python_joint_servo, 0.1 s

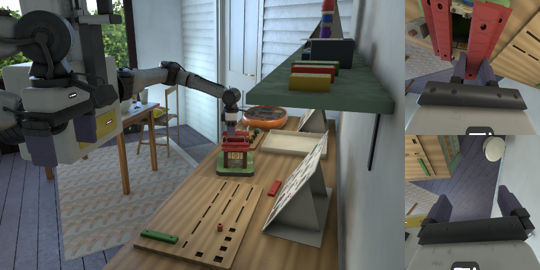R joints 16 119 3 125 124 -89 31, 312 -413 501, 0 0 -100, 0 -100 0, 94. L joints 79 87 -96 96 88 -73 20, 402 587 191, 0 0 -100, 18 -98 0, 27. Torso joints 556. Base. Camera 664 -821 690, -26 91 -34, 96 27 -2
right.servo_j([0.274, 2.082, 0.051, 2.179, 2.171, -1.559, 0.546])
right.gripper.move(0.094)
left.servo_j([1.371, 1.515, -1.672, 1.671, 1.533, -1.276, 0.341])
left.gripper.move(0.027)
torso.move(0.556)
base.move(0.000, 0.000, 0.000)

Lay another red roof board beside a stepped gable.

left.servo_j([1.354, 1.507, -1.680, 1.660, 1.525, -1.250, 0.340])
left.gripper.move(0.000)
